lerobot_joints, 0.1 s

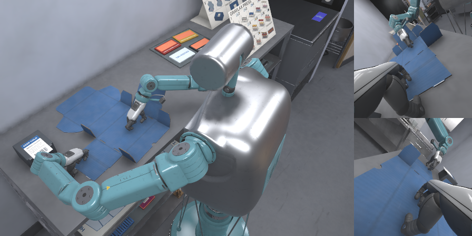R joints 51 20 -53 89 64 -70 -31, 473 -16 -1, 1 0 -100, 18 98 0, 28, tips 16 17 106, 16 76 107, 6 43 74. L joints 66 48 -69 62 118 -69 -84, 526 291 3, 1 -12 -99, -13 98 -12, 29, tips 16 -17 107, 16 -77 108, 6 -44 74. Torso joints 328. Base. Camera -160 666 1040, 35 -58 -73, -85 -53 2
{"right_j1.pos": 50.8, "right_j2.pos": 19.6, "right_j3.pos": -53.3, "right_j4.pos": 89.3, "right_j5.pos": 64.0, "right_j6.pos": -70.0, "right_j7.pos": -30.5, "right_grip.pos": 29, "right_thumb_x.pos": 16.3, "right_thumb_y.pos": 17.0, "right_thumb_z.pos": 106.5, "right_index_x.pos": 16.2, "right_index_y.pos": 75.9, "right_index_z.pos": 107.0, "right_middle_x.pos": 6.1, "right_middle_y.pos": 43.1, "right_middle_z.pos": 74.1, "left_j1.pos": 65.9, "left_j2.pos": 48.2, "left_j3.pos": -68.7, "left_j4.pos": 61.8, "left_j5.pos": 118.3, "left_j6.pos": -68.9, "left_j7.pos": -83.8, "left_grip.pos": 30, "left_thumb_x.pos": 16.0, "left_thumb_y.pos": -17.0, "left_thumb_z.pos": 106.5, "left_index_x.pos": 16.0, "left_index_y.pos": -77.4, "left_index_z.pos": 107.6, "left_middle_x.pos": 6.3, "left_middle_y.pos": -43.7, "left_middle_z.pos": 74.3, "t1.pos": 328.2, "forward.pos": 0.0, "left.pos": 0.0, "turn_left.pos": 0.0}

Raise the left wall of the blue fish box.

{"right_j1.pos": 49.7, "right_j2.pos": 19.2, "right_j3.pos": -53.7, "right_j4.pos": 86.9, "right_j5.pos": 64.4, "right_j6.pos": -68.6, "right_j7.pos": -32.7, "right_grip.pos": 32, "right_thumb_x.pos": 15.3, "right_thumb_y.pos": 15.7, "right_thumb_z.pos": 107.1, "right_index_x.pos": 15.2, "right_index_y.pos": 79.9, "right_index_z.pos": 110.0, "right_middle_x.pos": 6.1, "right_middle_y.pos": 43.2, "right_middle_z.pos": 74.1, "left_j1.pos": 65.7, "left_j2.pos": 47.4, "left_j3.pos": -68.7, "left_j4.pos": 60.4, "left_j5.pos": 118.2, "left_j6.pos": -69.0, "left_j7.pos": -84.5, "left_grip.pos": 30, "left_thumb_x.pos": 15.9, "left_thumb_y.pos": -17.0, "left_thumb_z.pos": 106.5, "left_index_x.pos": 15.9, "left_index_y.pos": -77.2, "left_index_z.pos": 107.6, "left_middle_x.pos": 6.3, "left_middle_y.pos": -43.7, "left_middle_z.pos": 74.4, "t1.pos": 327.2, "forward.pos": 0.0, "left.pos": 0.0, "turn_left.pos": 0.0}
